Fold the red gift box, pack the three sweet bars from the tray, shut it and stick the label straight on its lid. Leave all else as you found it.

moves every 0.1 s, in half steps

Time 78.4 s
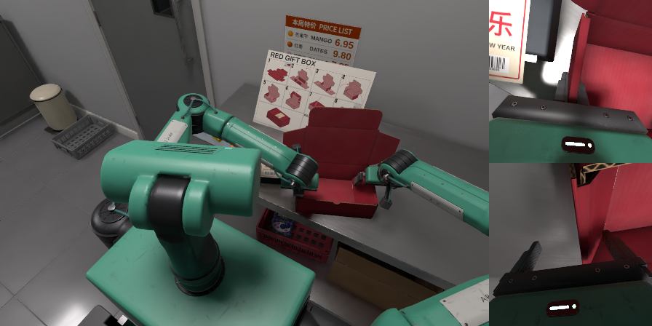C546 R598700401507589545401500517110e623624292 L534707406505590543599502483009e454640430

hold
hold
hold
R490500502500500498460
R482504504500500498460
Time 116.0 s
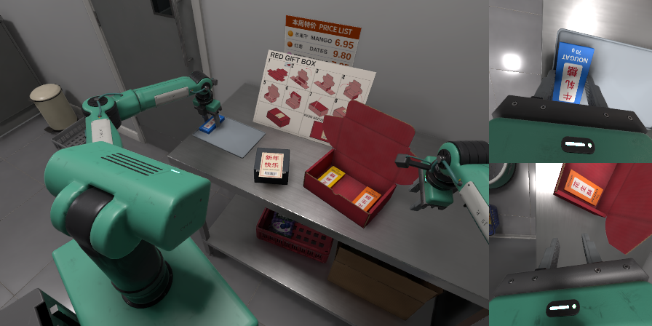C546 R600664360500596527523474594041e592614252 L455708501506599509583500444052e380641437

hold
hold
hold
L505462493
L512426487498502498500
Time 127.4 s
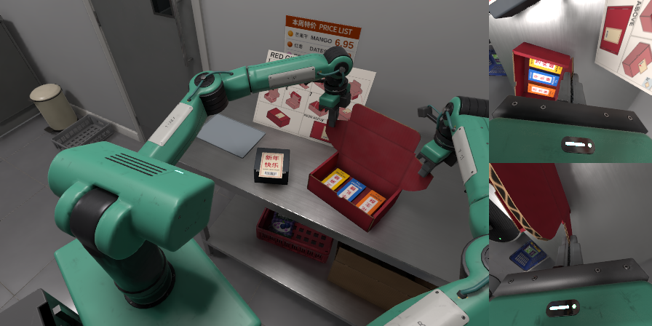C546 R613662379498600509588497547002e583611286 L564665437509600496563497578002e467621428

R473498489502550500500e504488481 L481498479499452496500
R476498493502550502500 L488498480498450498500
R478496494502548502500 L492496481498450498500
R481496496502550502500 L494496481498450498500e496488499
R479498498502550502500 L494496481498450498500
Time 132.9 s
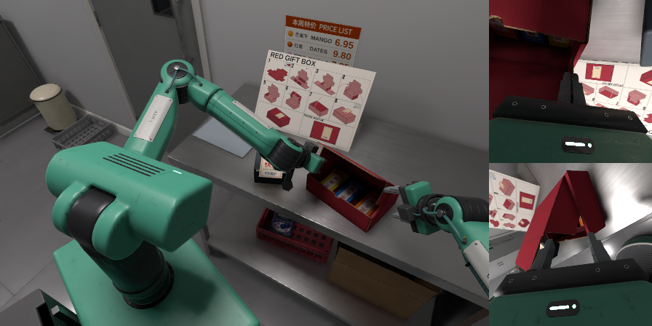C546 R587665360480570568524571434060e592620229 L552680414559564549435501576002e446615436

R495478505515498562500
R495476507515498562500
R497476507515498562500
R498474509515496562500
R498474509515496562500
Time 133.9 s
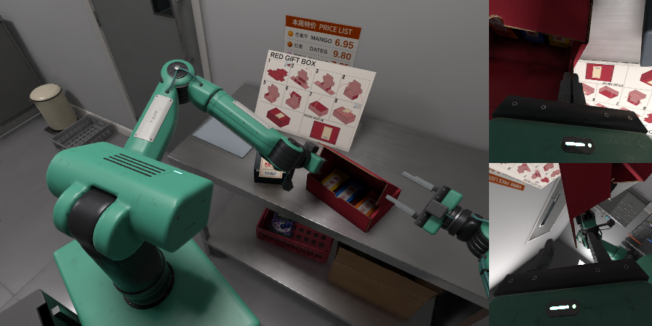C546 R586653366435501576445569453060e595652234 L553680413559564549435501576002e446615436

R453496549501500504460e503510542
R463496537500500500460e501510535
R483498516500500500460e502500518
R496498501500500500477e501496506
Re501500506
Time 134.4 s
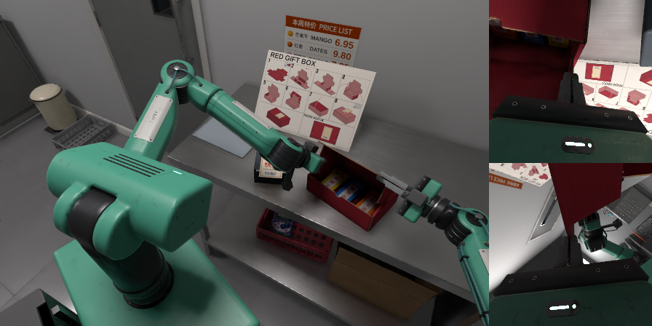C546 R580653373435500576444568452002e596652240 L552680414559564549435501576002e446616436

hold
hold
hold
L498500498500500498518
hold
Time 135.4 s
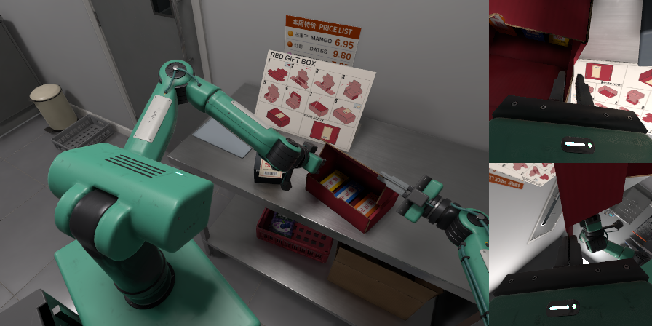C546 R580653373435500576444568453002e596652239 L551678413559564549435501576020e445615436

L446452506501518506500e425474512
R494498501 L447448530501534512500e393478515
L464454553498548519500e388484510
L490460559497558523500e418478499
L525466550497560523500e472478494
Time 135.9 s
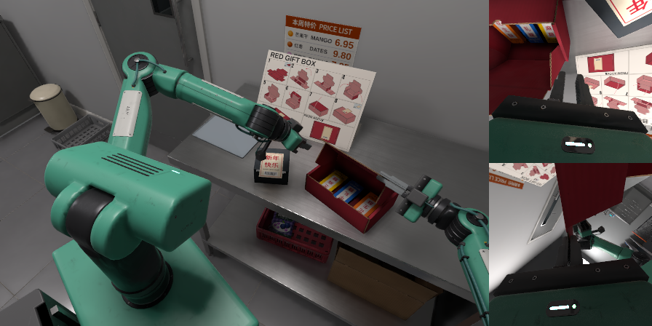C546 R580653373436500577444568453002e596652240 L541667421563573527464497593020e421609438

L551468538496558521500e523490495
L566474531497558523500e561510499
L569476528497560523500
L576482510497562523500
L584490492497562523500
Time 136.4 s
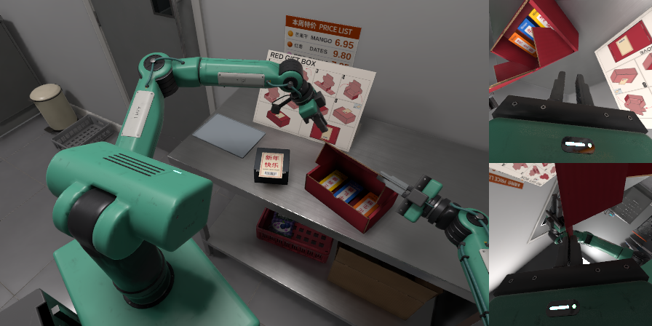C546 R580653373435499576444568453002e596652240 L558660429550586491519500598020e437611437

L592500462496556521500
L593512437496548517540
L592518425497544515540
L590518425499542515540
L579518432499536513540
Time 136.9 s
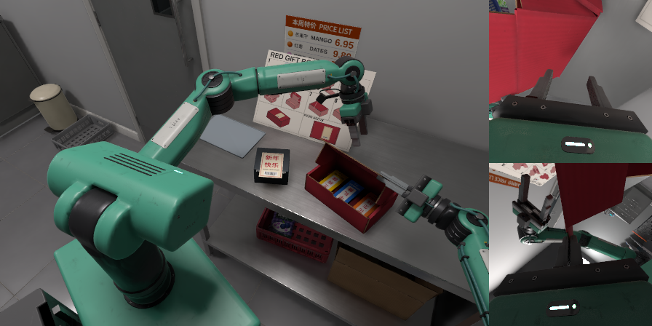C546 R580653373435499576444568453002e596652240 L584663414524592469560511579072e477618421

L565520441498530511529
L544522450500524510500
L513528454499516506500
R496498499503500493500 L485530466
R491502498514498481500 L477520487
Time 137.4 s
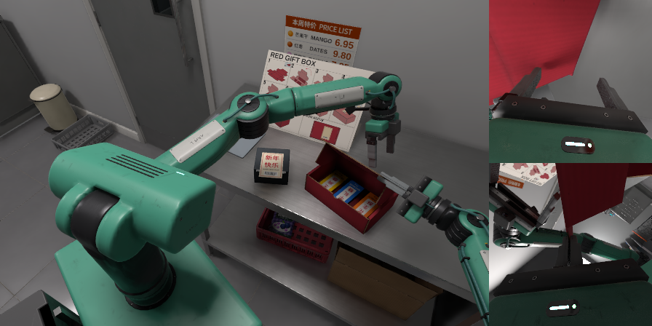C546 R580653373435499576444569454002e596653240 L593670400511593464573517566101e494624406

R490508494525496466500
R496512489534498460500
R497514488534498458500 L499502496502502500500
R496514493534500458500
R495514495535500456500 L494498501
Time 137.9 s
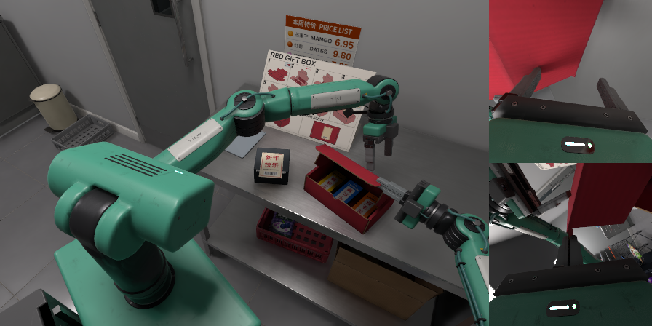C546 R579657371433499575472593476002e594659239 L593671399511593464573517566101e493624407

R493518495536500457500
R495518497534500458500
R498518498534500460500
R498520500534500460500
R500522502534500460500
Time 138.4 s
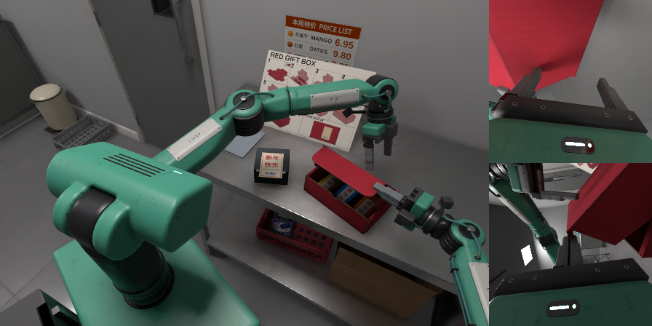C546 R578661370433500574504600505002e593667238 L592671400511593464573517566101e493624407

R501520504531500465500
R501516504518502480500
R501510504507502492500
hold
R503504503
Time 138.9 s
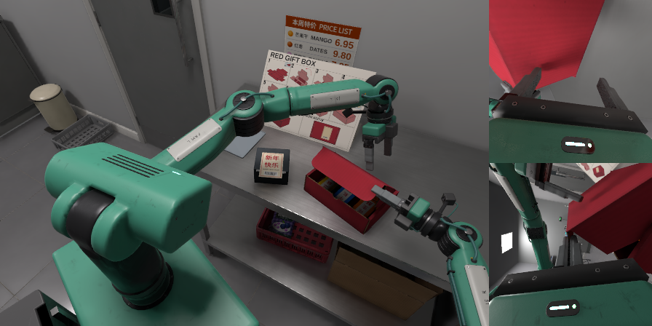C546 R578664370433500574526594523002e592671239 L592671400511593464574517566101e493625407

hold
hold
L499500504
hold
L497500503
hold
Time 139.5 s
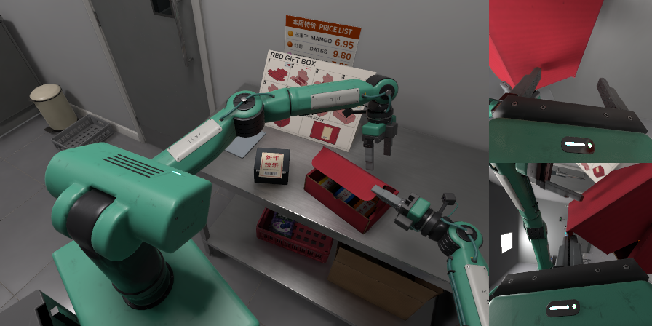C546 R578664370433500574526594523002e592671239 L592671400511593464573517566101e494625407

hold
R501506504500502500500
R503512505514502487500
R506518509527502472500 L497498503498500500500
R508522510533500464500
R508522509531500465500
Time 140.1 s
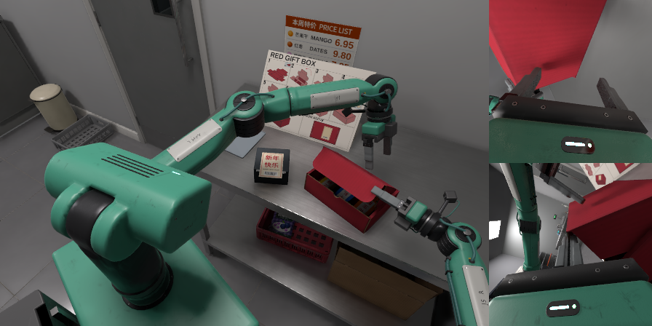C546 R579666371433500574542583537002e591674240 L592671400511592463573517566101e494625407

R506516507520500479500e496512511
R501500504505502497500e499502506
R496488499484502520500e504488501
R493480495468500540500 L493492495
R492478493468500542500 L480468482493500508500
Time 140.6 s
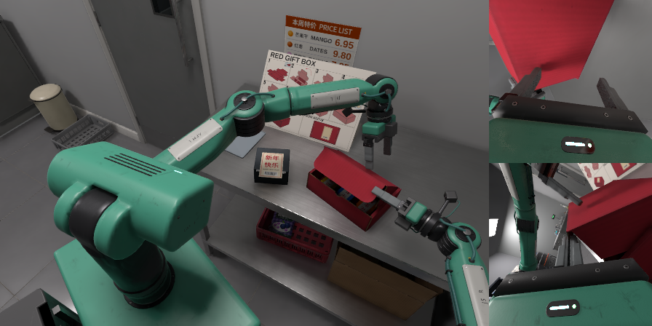C546 R579666371434500575538587533002e591673240 L592671400511592463573518566101e493625407

R490478494471500535500 L464446465487500515500
R491480496474500530500 L447460446478500523500e500488498
R493482497474500530500 L437490438475500528500e496506509
R496484499474500530500 L444514447479500525500
R496484499476500530518 L457524460485500516500
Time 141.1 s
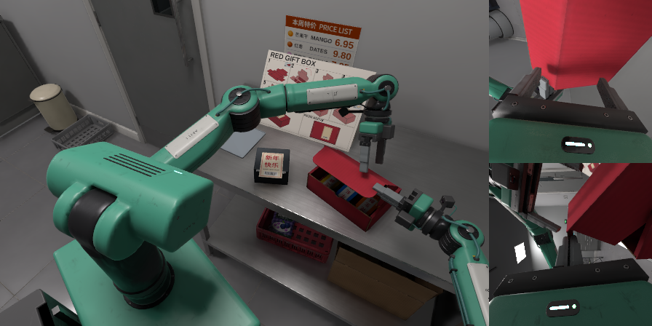C546 R578662370434500575509599508002e593667238 L580665387493585448567542561101e490623410

R496490499483498518500 L475518479
R496494499 L488504492497502503500
R498496498500500500500
R499500496
R514500481 L495500497500500500500
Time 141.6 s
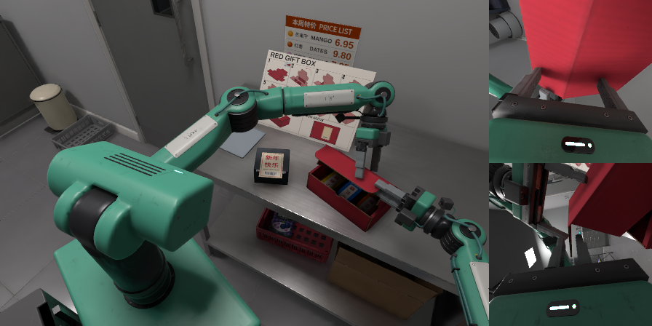C546 R578661370434500575500600501020e593666238 L578667385490583445566547559101e489625412

R531498463502500498500
R539498453
R540504459499498496500
R554530494487496486500
R567554535473494479500 L496500499
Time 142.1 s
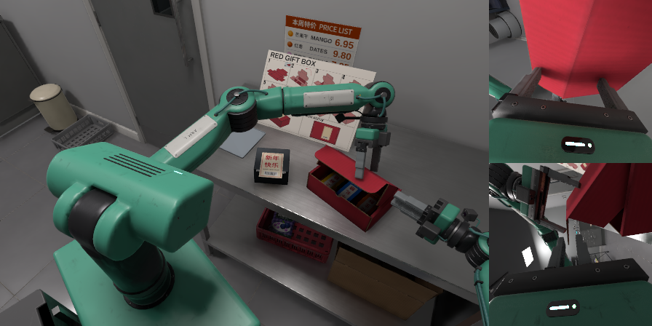C546 R590663362433505574505600498020e593664234 L578667385491584446566546559101e489624412

R573568556466494475500
R574570558464494473500e507460617
R571564562468496474500e500462635
R565558566473496477500e487468648
R550546561478498484500e475482638
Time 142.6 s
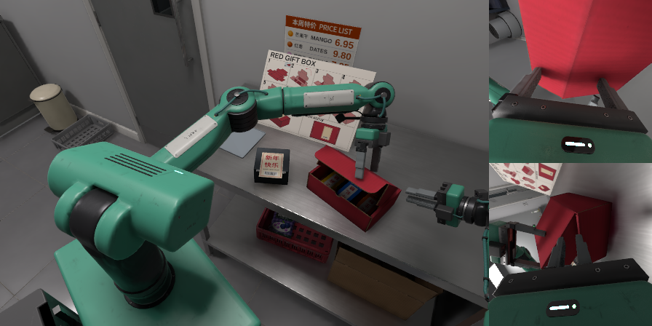C546 R610682378434540564527592471020e594655265 L578667385491583446566546559101e489625412

R534532554485498489500
R527528547488498490500
R511530551490500490500
R480530560492500491500
R454530561
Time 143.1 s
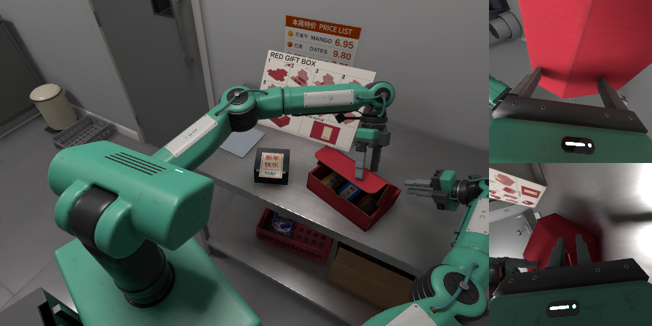C546 R617690391436551558534586462020e583653296 L578667385490583445566546559101e489624412

R438524554497500497500
R437520540
R446510526
R460506513
R478500503
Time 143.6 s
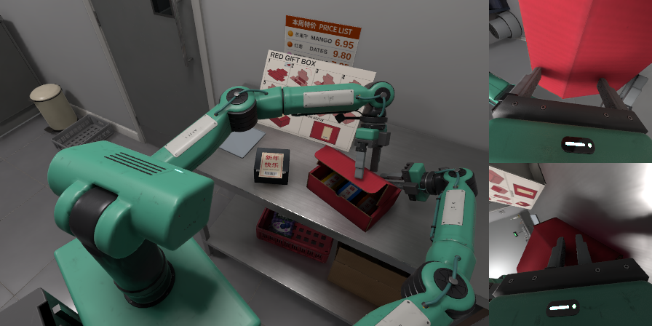C546 R603695403437553557536585460020e582656296 L578667385490583445566546559101e489624412

hold
hold
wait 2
R496496499
hold
R494496499
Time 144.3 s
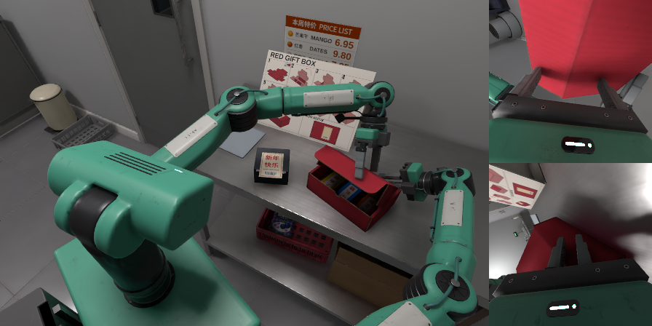C546 R602695403437553557535585460020e583656295 L578667385490583445566546559101e489624412

hold
hold
hold
R498498492500504500500 L495508497510502490489
R499498486500508500500 L493516495520504477500
R499498486500508500500 L493520495522504471500
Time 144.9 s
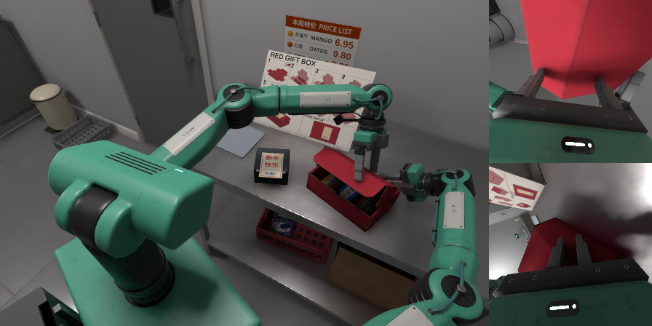C546 R602695402439553559534585459020e585656291 L577669385496588452570537561090e485623415

L493518497523504473489
R496498499 L498516498519504475500
L500514502516502480500
L503514503515500483500
L501514504515500483489
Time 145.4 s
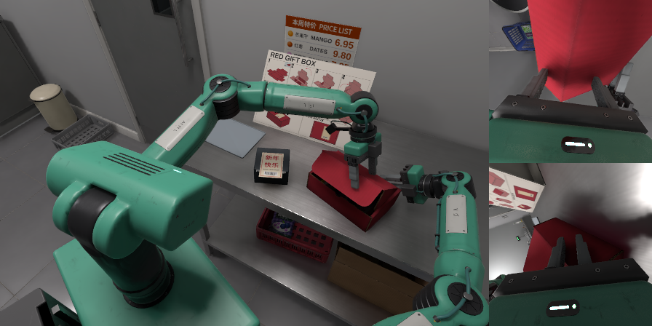C546 R602695402440553560534585458020e586656290 L577674384514593467577511563079e478619421

L500512502515500483500
L503512503513500483500
L503514503513500483500e489490504
L503516503513498485490e491492504
L503512503512498487500e495496503
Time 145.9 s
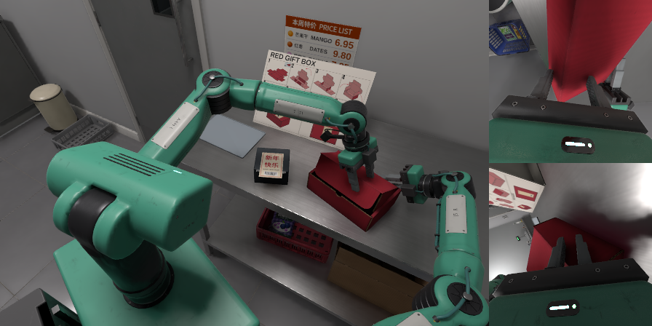C546 R602695402440553560534585459020e586656290 L577677385526594477577494563060e473617423

L503510503508500490500
L502510502507500492500
L503510503507500492500
L500512502508498490500
L498514500510498488500
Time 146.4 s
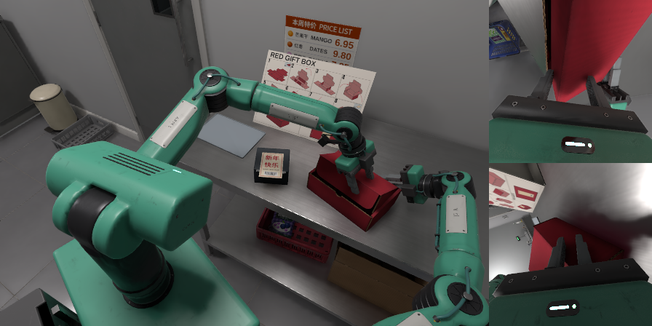C546 R602695402440553560534585459020e586656290 L578679385535592484576482562059e471616424

L496514499510500488500
L495514497510500490500
L495514497509500492500
L495512497507500492500
L495512495507500492500
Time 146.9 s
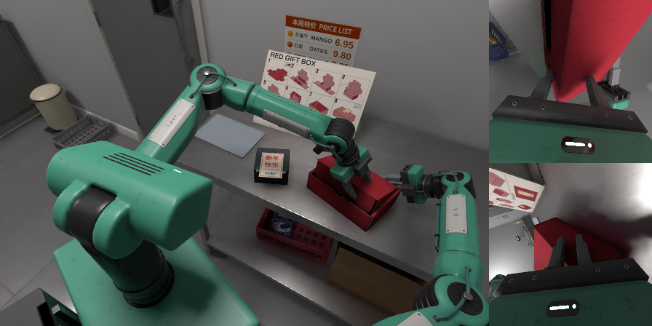C546 R602695402440553560534585459020e586656290 L577683384544590491574470560059e469614425

L495512495505500493500
L495508497503500495500
hold
hold
L498502498
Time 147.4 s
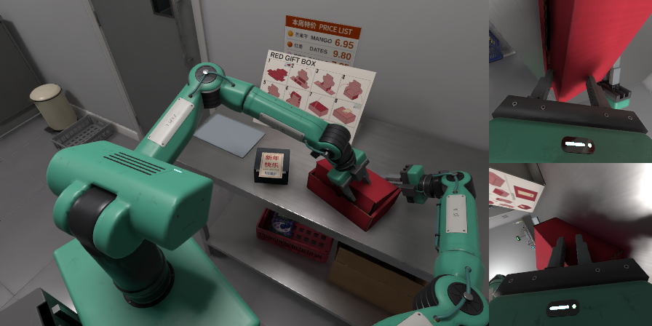C546 R602695402440553560534585459020e586656290 L576684384547588494573465559059e468613426

L495502497498498502536
L490502492495498507500
L483504485494498510500
L480500484492498510500
L478500484492500512500
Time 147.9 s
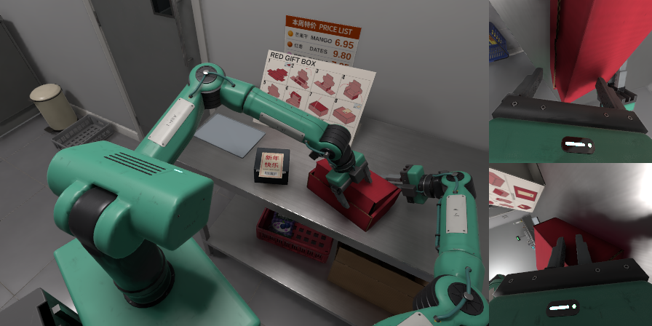C546 R602695402440553560533585459020e586656290 L574685381543590491574471561095e468614426

L483502487492500510500
L488508490490500510500
L490512492490500512500
L492514493490500512500
L493514495492500512500
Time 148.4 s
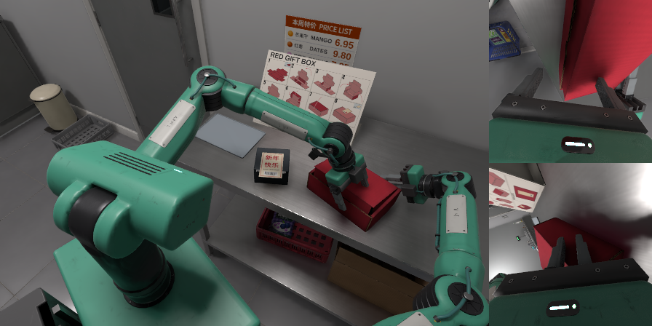C546 R602695402440553560534585459020e586656290 L571687380534592484576483563096e469617426

L495514497492500510500
L495514497494500510500
L495516497493500508500e513514495
L498516498495500507500
L498514498497500505500
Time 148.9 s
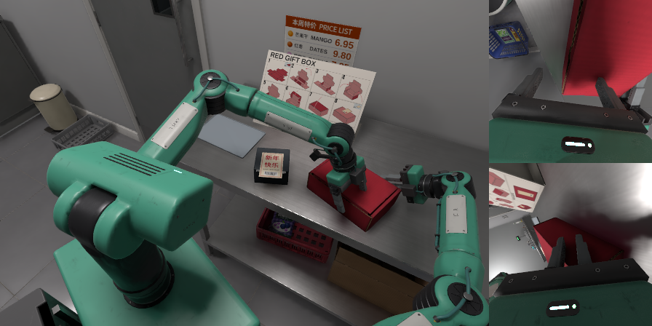C546 R602695402440553560534585459020e586656290 L571689379529593479577491564095e471619426

L498512498
L498510498
hold
L498498498
L498474498
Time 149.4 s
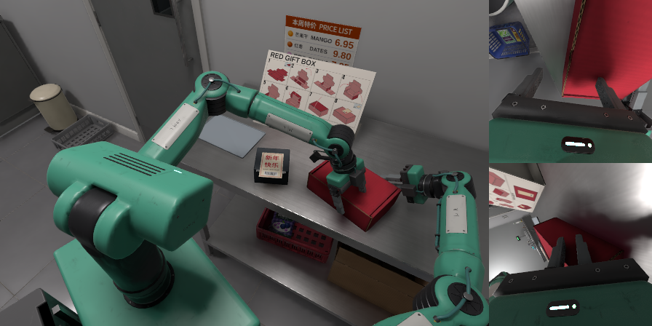C546 R602695402440553560534585459020e586656290 L571691379528594478577492564095e471620426

R502494498 L492448500501502504500
R519476494502498500500 L472436502509514512500
R538454486 L447444503517528521500
R547430469502496498500 L431462505524540527500
R541416454503494493500 L422478507527544531460
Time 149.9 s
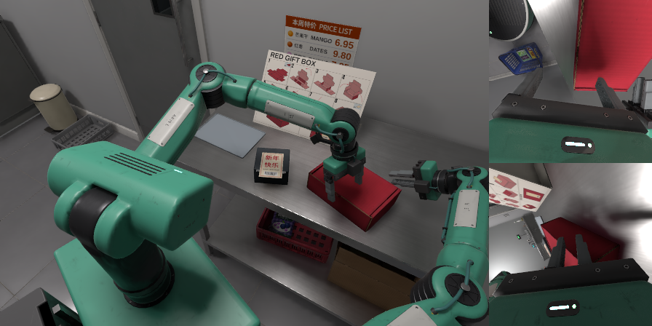C546 R608689400439553559534585460020e585652293 L563679380514597483585497552095e470611424

R519424453510480479500 L419486505528546533460
R495442458515468466500 L418484508530548534460e511464477
R478462472518460461500 L419484511530548534460e511462475
R473472477520460461480 L419484513530546534477
R469480480520460459500 L419484513530546534500
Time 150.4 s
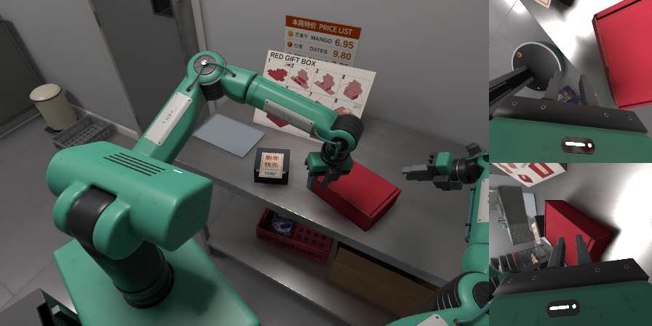C546 R610674390440561551562576482020e589642285 L542674382482598509598517513032e471601419

R471480480520460459500 L421482513528546533500
R471482480518460459500 L422480511528548533500e505464474
R470480482518460459500 L425480512530548534500e503442458
R471480482520460461500e506474478 L427480512530548534500e502426442
R471480482520460461500 L429480513530546534500e501430440
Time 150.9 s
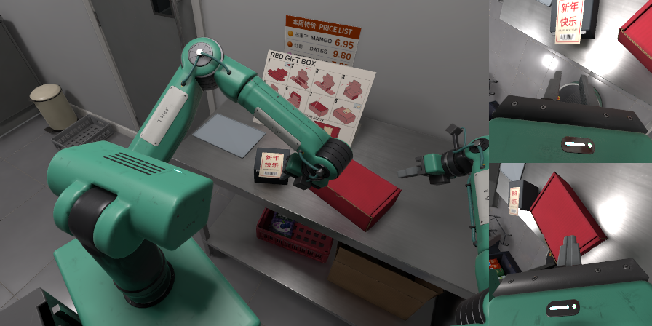C546 R602669385450575542586543526000e592635276 L521668386464580548583551478032e470588409

R473478481520460459500 L435482514530546533500e504448450
R472480486518460459500 L446488516528546533500e508452441
R472482486518460461500 L455494518528546533500e514462444
R474480485519462463500 L463496520528546533500e519480455
R484486491511476477500 L476504520528546533500
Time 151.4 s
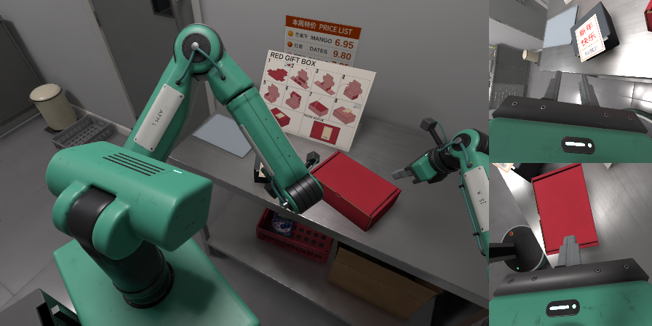C546 R596663380465584541579503561000e593629268 L507665390472552580550580466032e472575395

R493496497 L486510521528546533500
R498498500500500500500 L495516524528546533500e538498447
R498498500 L501520522528546533500e542492428
L504520520527546531500e544504437
L504518518525544529500
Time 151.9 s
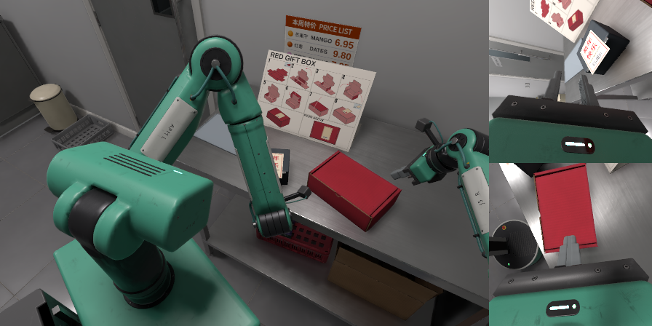C546 R595663380466585541577500564000e593629267 L507669396498524597508597476032e482575381

L501514512516528519500
L499506506
hold
hold
hold
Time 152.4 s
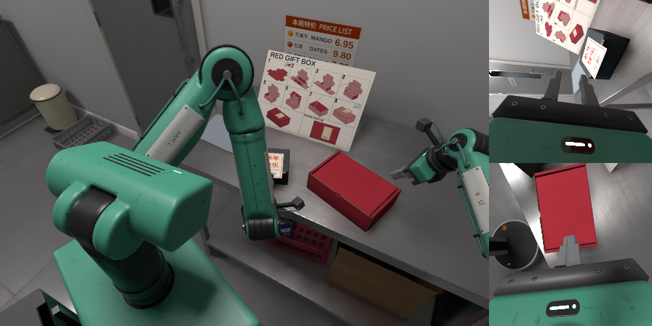C546 R595663380466585541577500564000e593629267 L507671398509517598497599483032e485577378

hold
R498498500 L496498499
R498498502
hold
L498500498
hold
